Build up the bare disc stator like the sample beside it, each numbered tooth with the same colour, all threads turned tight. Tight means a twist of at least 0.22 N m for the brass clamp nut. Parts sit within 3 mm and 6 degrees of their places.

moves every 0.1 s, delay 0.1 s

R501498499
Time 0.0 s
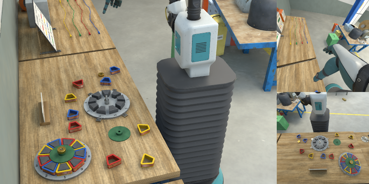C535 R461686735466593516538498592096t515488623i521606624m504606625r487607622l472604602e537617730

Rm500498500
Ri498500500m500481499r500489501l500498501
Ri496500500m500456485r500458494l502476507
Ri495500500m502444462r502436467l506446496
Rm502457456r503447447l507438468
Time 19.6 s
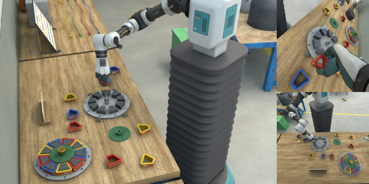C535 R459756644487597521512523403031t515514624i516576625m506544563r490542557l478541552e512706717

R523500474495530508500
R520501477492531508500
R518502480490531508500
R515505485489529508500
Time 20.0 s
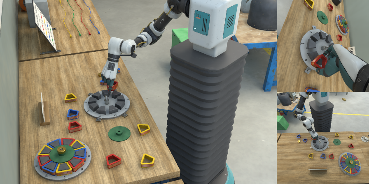C535 R467757635486597520474516405032t515514624i516576625m506545562r490542556l478542551e527720709

R512508490490524507500
R506505495494514504500
hold
hold
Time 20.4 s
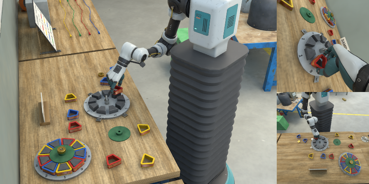C535 R472759630483598511443500418032t515514624i516576625m506545562r490542556l478542551e547730699

hold
R501499499
hold
hold
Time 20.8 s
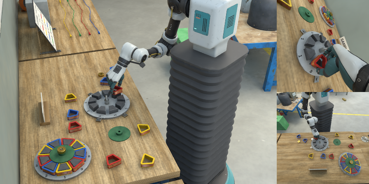C535 R471760630483598512444500417032t515514624i516576625m506545562r490542556l478542551e547730699

R501500498
hold
hold
R500498498
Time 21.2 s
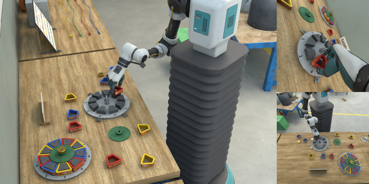C535 R472760630483598512444500417032t515514624i516576625m506545562r490542556l478542551e547731699

hold
hold
R500499500500501500500
R499500501
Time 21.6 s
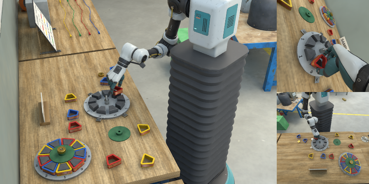C535 R471760630483598512444500417032t515514624i516576625m506545562r490542556l478542551e547731698

R498502501
R499503500
R500504499
R501505498
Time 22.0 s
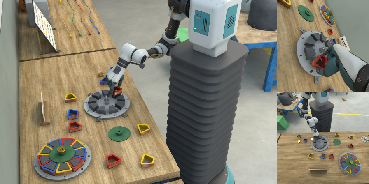C535 R471761631483598512443500418032t515514624i516576625m506545562r490542556l478542551e547730699

R501505498
R501505499
R500505499
R500505499
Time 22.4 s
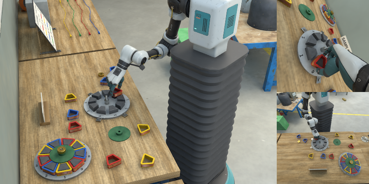C535 R471764630483598512443500418032t515514624i516576625m506545562r490542556l478542551e548731698

R500504499
R501505499
R501505499
R501505499
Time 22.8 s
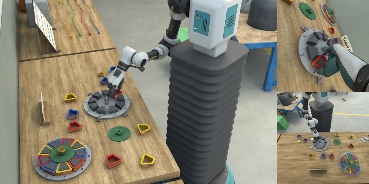C535 R471766630483598512443500418032t515514624i516576625m506545562r490542556l478542551e549731698

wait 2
Rt502522496i502479495r500501500
R500499499t501508499i501492499
R500498499t500499500i500501500r500499500
R500494499t500497500i500503500r500499500
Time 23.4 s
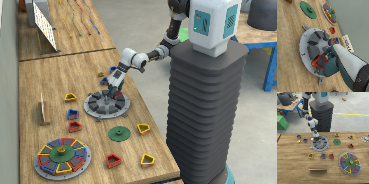C535 R471767630483598512443500418033t515513624i516577625m506545562r490543556l478542551e549731698

R500478498500501501500t500495500i500505500
R497462496499502501500t500490500i500511500m500499505r500499502l500499501
R487458489496507504500t500493500m500498507r500499506l501498505
R475463481492513506500t500497500i500506500m500499509r500499505l500499504
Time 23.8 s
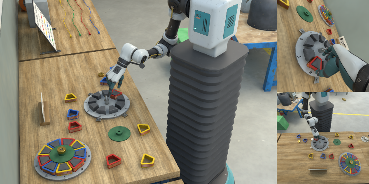C535 R469756629481598510440497420046t515504624i516587625m506544566r490541558l478540552e545731697

R464475472487520508500m500500506l501499506
R456486467482524507500m500500505r500500502
R453494465479525504500m500500503r500500502l501499504
R452498466477524501500r500500502l500500502
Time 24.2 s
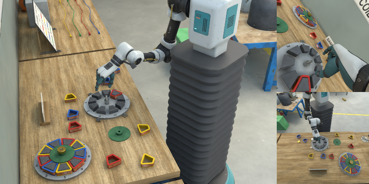C535 R454749618475597497422478441046t515505624i516589625m506543573r490541562l479539558e543734685

R454506468477523496500i499500500r500500502
R458513471478520492500r500500502l500500501
R461516473481518489500r500500502
R464517475484517486500r500500502
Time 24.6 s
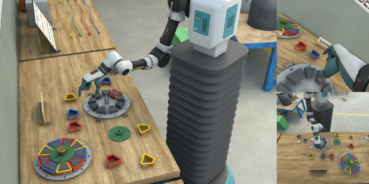C535 R436752605478594476407472475046t515505624i515589625m506543574r490541565l478539559e534733671

R466517477487516484500
R470516480490514484500
R474513483492511485500
R481510486495509488500
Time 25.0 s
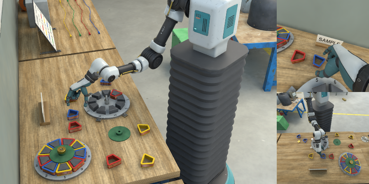C535 R422760595494592461400494500046t515505624i515589625m506543574r490540566l478539560e518726655

R489505492498505493500
hold
hold
R502497501500500500500
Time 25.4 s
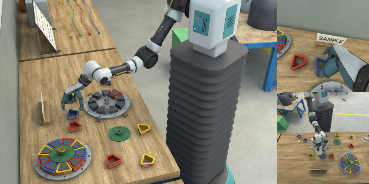C535 R419762593498592460400500505046t515505624i515589625m506543574r490540566l478539560e515723651

hold
R501498500
R501503500500499501500t500503500i501497500
R501509502499496501500t500511500i501489500m500500498r500500498l501500498
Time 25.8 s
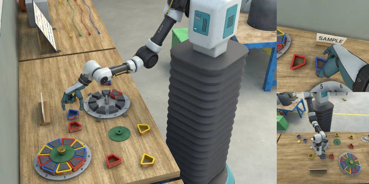C535 R419762593499592460400500505046t515505624i515589625m506543574r490540566l478539560e515723651

R501517503499495500500t500504500i501496500m500501500r500499500l501500500
R501520503t500514499i500487499m500500498r500500498l501500498
R501517501t499498500i499503500m500500501r500500501l500500501
R502508500
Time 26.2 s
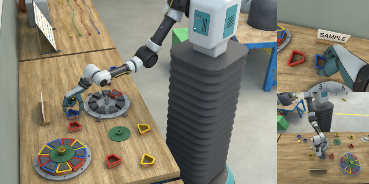C535 R419770594500591459400500500033t515514624i515579625m506544573r490540565l479539558e515723652

R502501499t500495500i500506500
Rt500497500i500503500
Ri500501500
hold
Ri500499500
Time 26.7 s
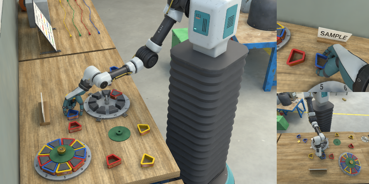C535 R419771593500591459400500500040t515509624i515585625m506543574r490540566l479539560e515723652

R501498501
R501497502
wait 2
R501498500
hold
Rt500504500i500495500
hold
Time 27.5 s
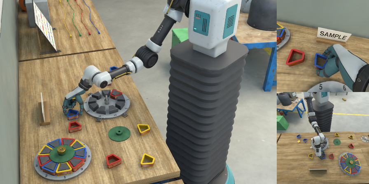C535 R419770594500591459400500500039t515509624i515583625m506543574r490540566l479539560e515723653

Rt500504500i500495500
Rt500504500i500495500
Ri500495500
Rt500502500i500497500
Rt501512499i501488499m500500498r500500498l500500498
Rt502522497i503479496m500500497r500500497l501500497
R502496500t502526495i503475494m500500497
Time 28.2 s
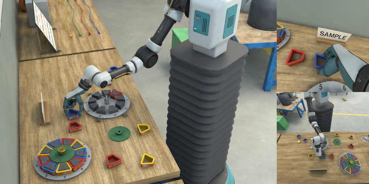C535 R419770594500591459400500500032t515513624i515577626m506543573r490540565l479539559e515723653

R503483501500499500500m500500497r500500497l501501497
R505467502500497501500t502528494i503473493m500500497r500500497
R515464507500490501500m500500497l500500498
R527473513500481500500m500500497r500500497l500500498
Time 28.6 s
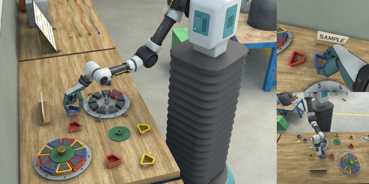C535 R420763594501591459400500497031t515514624i515577625m506544569r490540561l479540555e515723654

R539485519500472500500
R546492522500467500500m500500497r500501497l500501498
R547499521500467500500
R540504517500472499500m500500497r500501498l500501498
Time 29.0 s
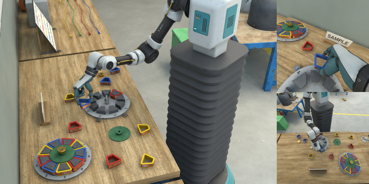C535 R438758603517592464410499456031t515515625i516577626m506544565r490541558l479540553e517726677

R526504510500482499500
hold
Rt503527494m500501499r500501499l500501499
hold
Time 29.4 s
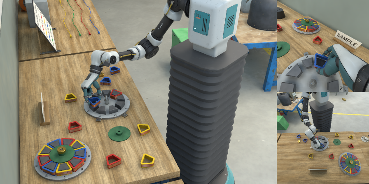C535 R445759606523591467418500442031t515515625i516577626m506544564r490541557l478541552e518726684

hold
Ri502473493r499501499
hold
R501500500
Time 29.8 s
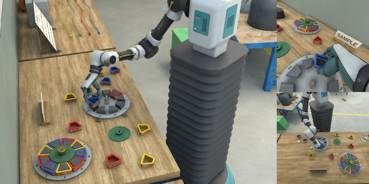C535 R444759606524591467418500442031t515515624i515577625m506545563r490542556l478542551e518725684

R500502500
R500504499500501500500
R500504499
R501505500
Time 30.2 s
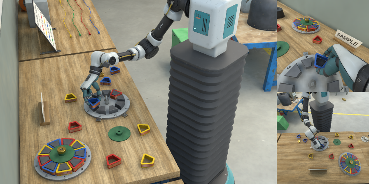C535 R444761606524591467418500443031t516514625i514577625m506545563r490542556l478542551e518726683

R501504500
R502505500
R501506500
R501506501
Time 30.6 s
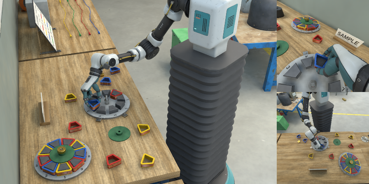C535 R444763606523591466418500443031t515515624i514577625m506545563r490542556l478542551e518726682

R501505501
R502504501
R501504500
R501505500
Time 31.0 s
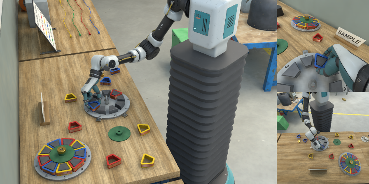C535 R444766606523591466418500443031t515515624i515577625m506545563r490542556l478542551e519726682

R501503500
hold
Rt501527494r500501500
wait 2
Rt500518497i502482497
Rt500504500i500496500
R501498501t500498500i500501500
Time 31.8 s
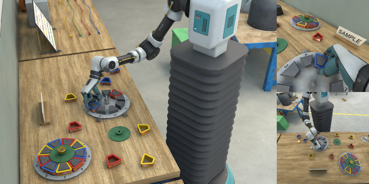C535 R444767606523591466418500443032t515514624i515577625m506545563r490543556l478542551e519727681

R501494501t500496500i500503500
R500481501499499501500t500494500i500506500m500500501r500499501l500500501
R498467502498497504500t500491500i500511500m500499505r500499502l500498504
R491468507495491511500t500494500i501509500m500500506r500497504l500499503
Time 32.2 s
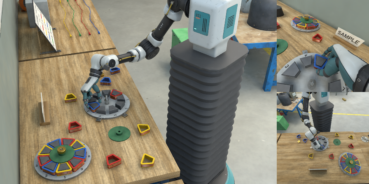C535 R444763606523591466418499442039t515510625i514582626m506545563r490543556l478542551e519726683

R485479513492484518500i501504500m500500506r500499505l501498505
R481488517492481523500m500500506l500500503
R480492517494481524500m500499505r500500502l500500503
R481495515497482523500r500500502l500500502
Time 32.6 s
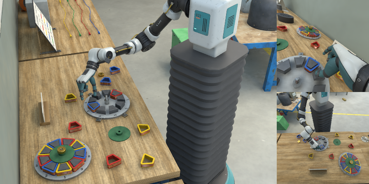C535 R437755612507592461436474428047t515505624i515589626m506544571r490541562l478540556e514720694

R482496513500482523500m500500502r500500502
R482498513503482523500r500500502l501500501
R482501513506482522500r500500502l501500501
R481504514510481522500r500500502
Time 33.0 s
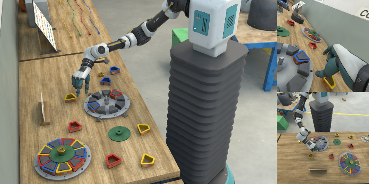C535 R427755618486591462471460413047t515505624i515589626m506544574r490541564l478540558e507713700

R479506515514480523500
R477509516519478522500r500499501l500499501
R475510517523477520500r500499501
R477509515523478515500
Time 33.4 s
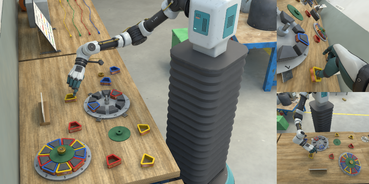C535 R417759625467592477508479403047t515505624i515589626m506544574r490540566l478539559e500710692

R481507512521481511500
R490504507513489506500l501500500
R497500503506496503500
hold
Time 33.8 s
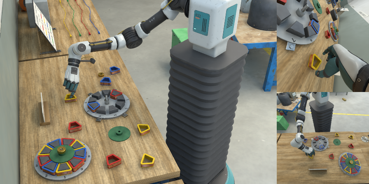C535 R411762629461591488527499404046t515505624i515589626m506544574r490540566l479539560e496709682

hold
hold
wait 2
R502499499
hold
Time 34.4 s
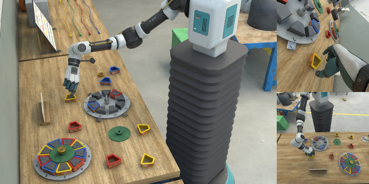C535 R411762629461591489526500404046t515505624i515589626m506544574r490540566l479539560e496709682

hold
hold
R501508501500499500500t500504500i500497500
R501519503500497500500
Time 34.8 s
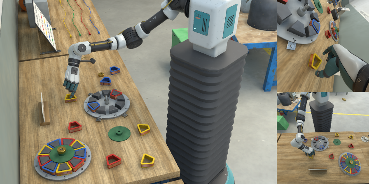C535 R411763629461591489527500404046t515505624i515588626m506544574r490540566l479539560e496709681

R501521502t500504500i500497500
R501515501500499500500t500503500i500498500
R502507500t500510500i500490500m500500498r500501498l500500498
Rt500502500i500498500m501500500r500501500l500500499
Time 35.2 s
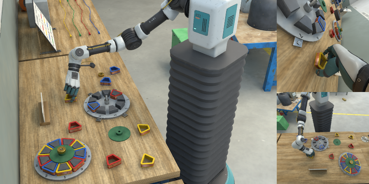C535 R411770630461591488529500404040t515509624i515585626m506544574r490540566l479539560e495709678

Rt500509499i500491499m500500498r500500498l500500498
Rt500495500i500504500m500500501r500500501l500500501
hold
Rt500494500i500505500
Rt500498500
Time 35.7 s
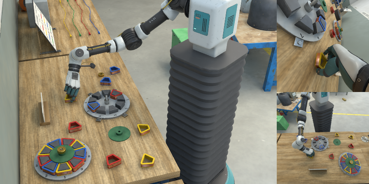C535 R411771630461591488529500404037t515511625i515583626m506544574r490540565l479539559e495709678

R501497500
Ri500499500
Ri500499500
R502498501
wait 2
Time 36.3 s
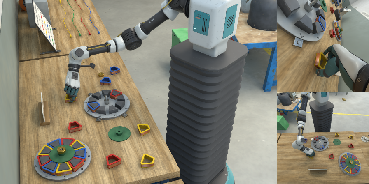C535 R411770630461591488529500404040t515509625i515584626m506544574r490541566l478539559e495709678

Rt500504500i500496500
hold
Rt500504500i500495500
Rt500504500i500495500
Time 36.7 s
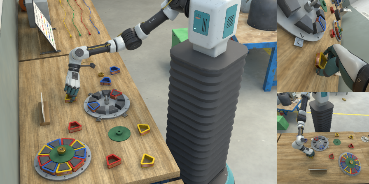C535 R411770630461591488529500404036t515512625i515581626m506544574r490541566l478539559e495709678

Ri500495500
Rt500499500i500499500
Rt501509499i501490499m500500499r500500499l501500499
Rt501520497i502481497m500500497r500500497l501500497
Rt502527495i503475494
Rm500500497r500500497
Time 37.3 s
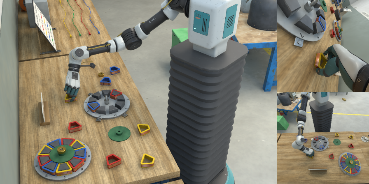C535 R411770630461591488529500404032t515514624i515577626m506544573r490540565l479539558e495709678

R502489499t501528494i502473493m500500497r500500497l501500498
R503474499t502528494m500500497l501501498
R507466496500502500500m500500497r500500497l500500498
R516470491500505500500m500500497r500500497l500500498
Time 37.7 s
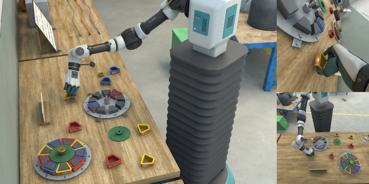C535 R411765630461591488529500404031t515514624i514577625m506544569r490540561l479540555e496709682

R525479483500508500500
R531484478500510500500t501528494i504474494m500500497r500501497l500501498
R537488473500512500500
R543490469500514500500
